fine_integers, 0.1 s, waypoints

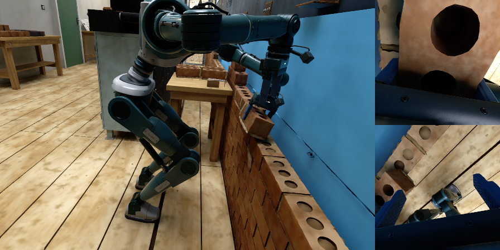R 403 -343 805, -1 0 -100, -54 -84 0, 110. L 444 -123 631, -30 1 -95, -95 0 30, 85. Base. Camera 154 -1032 979, -1 92 -40, 100 4 7
40286,-34264,80529,30119,-8844,-72,11000,44387,-12332,63090,20522,-20629,-3285,8537,0,0,0

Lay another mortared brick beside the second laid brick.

40153,-34290,80492,30122,-8845,-54,11000,48563,-11409,62471,21986,-22069,-714,7035,-19,-6,-2
